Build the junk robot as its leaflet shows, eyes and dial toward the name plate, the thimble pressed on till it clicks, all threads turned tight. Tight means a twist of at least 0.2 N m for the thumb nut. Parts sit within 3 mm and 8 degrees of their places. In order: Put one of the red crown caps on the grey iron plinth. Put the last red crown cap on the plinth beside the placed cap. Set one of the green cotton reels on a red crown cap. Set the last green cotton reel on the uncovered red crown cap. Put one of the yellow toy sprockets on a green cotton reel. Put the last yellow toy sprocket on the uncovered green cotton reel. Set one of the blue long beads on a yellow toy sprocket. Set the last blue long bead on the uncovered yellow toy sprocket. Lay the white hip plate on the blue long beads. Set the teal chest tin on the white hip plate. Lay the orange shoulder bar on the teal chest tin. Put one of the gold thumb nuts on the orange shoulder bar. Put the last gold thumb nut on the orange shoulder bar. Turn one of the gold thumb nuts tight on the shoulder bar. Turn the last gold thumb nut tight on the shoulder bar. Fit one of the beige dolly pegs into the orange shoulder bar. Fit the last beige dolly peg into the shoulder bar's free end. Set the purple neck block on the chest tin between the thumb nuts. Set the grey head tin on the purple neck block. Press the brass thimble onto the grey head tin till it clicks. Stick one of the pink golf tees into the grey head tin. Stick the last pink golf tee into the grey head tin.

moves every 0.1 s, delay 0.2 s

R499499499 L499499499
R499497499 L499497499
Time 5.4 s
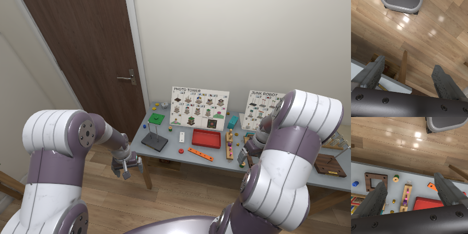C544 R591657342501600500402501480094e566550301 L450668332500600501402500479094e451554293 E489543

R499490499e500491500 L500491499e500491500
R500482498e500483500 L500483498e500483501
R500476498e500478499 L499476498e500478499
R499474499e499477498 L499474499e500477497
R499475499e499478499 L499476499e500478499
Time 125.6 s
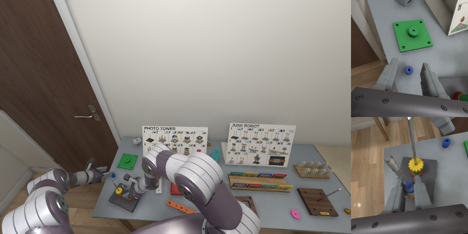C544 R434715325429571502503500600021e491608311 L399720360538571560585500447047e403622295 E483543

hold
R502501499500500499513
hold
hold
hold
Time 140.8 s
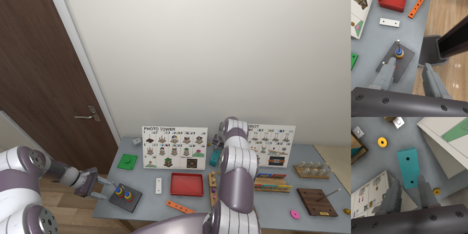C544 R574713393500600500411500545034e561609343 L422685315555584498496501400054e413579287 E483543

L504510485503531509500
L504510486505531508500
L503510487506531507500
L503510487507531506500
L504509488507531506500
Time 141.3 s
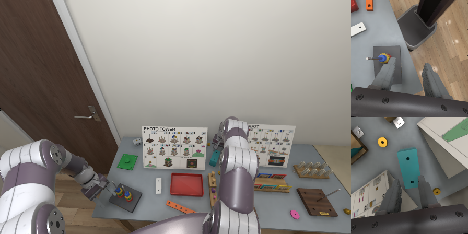C544 R574713393500600500411500545034e561609343 L425691308531592477441500420054e422578291 E483543

L504509489508531505500
L504510489509531504500
L505510489509531503500
L506510490508531501500e510499500
L507509492508531500500
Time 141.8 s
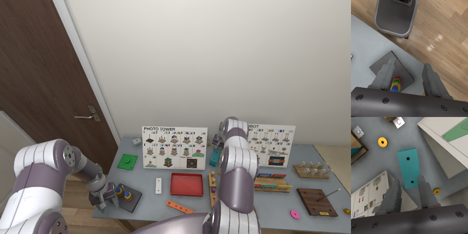C544 R574713393500600500411500545034e560609343 L427697302508598479406500467054e431577291 E483543

L508510494507532499500
L509510495505533499500
L511510497502533500500
L513510500500533500500
L513510503499532501500
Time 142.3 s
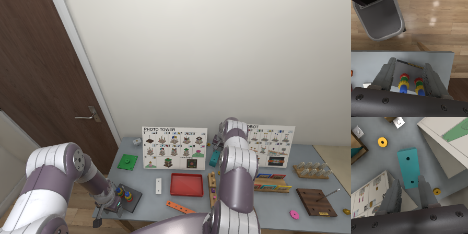C544 R574714393500600500411500545034e560610343 L431704299498600491404500527054e436579290 E483543

L513510505497532502500
L514509507496532504500
L515509510496532505500
L515509511496531507500
L514509512497531508500
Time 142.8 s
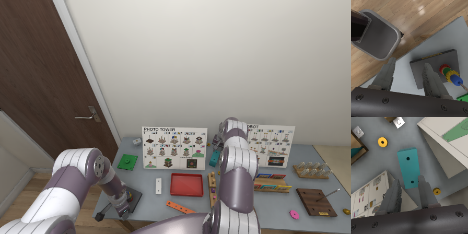C544 R574714393500600500411500545034e560610343 L439710302488599491438500578054e447585292 E483543

L514508513498531508500
L514509513499531508500
L515509514500531509500
L515509514501531509500
L515508515502531508500
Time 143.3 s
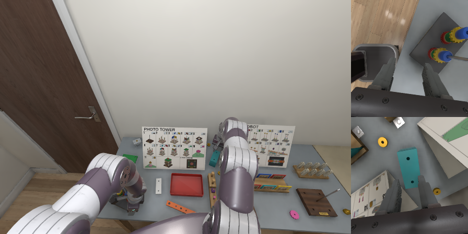C544 R574714393500600500411500545034e560610343 L447715309469595497492500600054e461594292 E483543

L516508516503531508500
L517508516504531508500
L518508516505531507500e514516490
L518508516506531506500e513515495
L518508516507531505500e512515499
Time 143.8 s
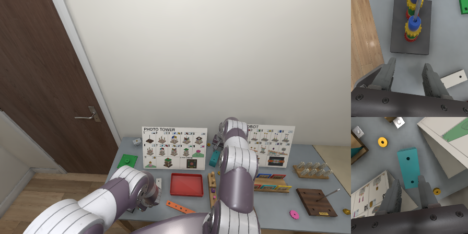C544 R574714393500600500411500545034e560610343 L457720318458588523549501587054e472603287 E483543

L519508516508531505500
L521508516508531504500e505517499
L521508515509531503500
Re500500500 L521508514509531502500e495518501
L517506511507525500500
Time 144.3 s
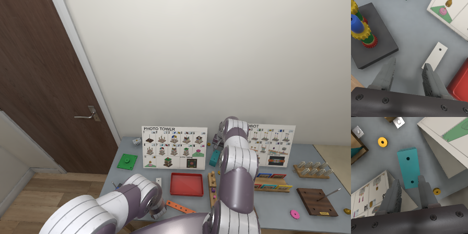C544 R574713393500600500411500545034e560609343 L468723328471579555589501545054e478610285 E483543

Re500500500 L512504507505518499500e494511505
L505502503503509500500
L501500500501503500500
L499499499
hold
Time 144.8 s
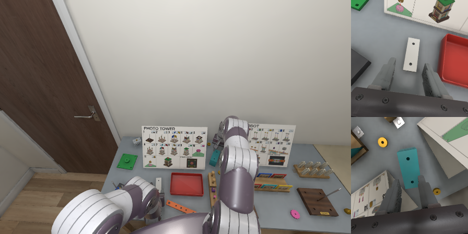C544 R574712393500600500411500545034e560608343 L476726334495571570600501507054e476616286 E483543

hold
hold
L498500499
L497500500
hold
hold
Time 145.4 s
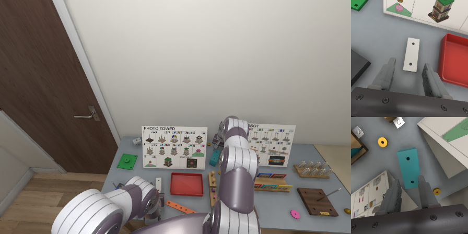C544 R574712393500600500411500545034e560608344 L476726334495571570600500507054e476616286 E483543

hold
L501503504
L501507510
L501510514
L501512515
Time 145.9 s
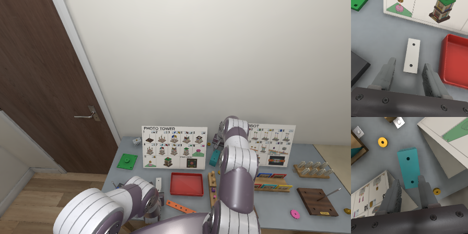C544 R574712393500600500411500545034e560608344 L476727336495571570600500507054e475617287 E483543

L501513513
L500513508
L500510504
L500507501
hold
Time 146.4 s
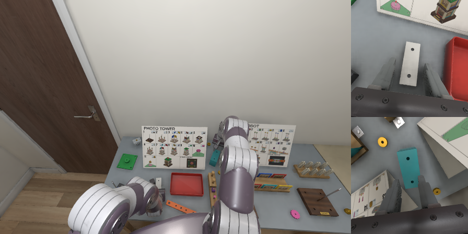C544 R574712393500600500411500545034e560608343 L476734343495571570600500507054e474625290 E483543

L499500498
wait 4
L500499499
hold
L500499499
hold
hold
L500499499500500500473
hold
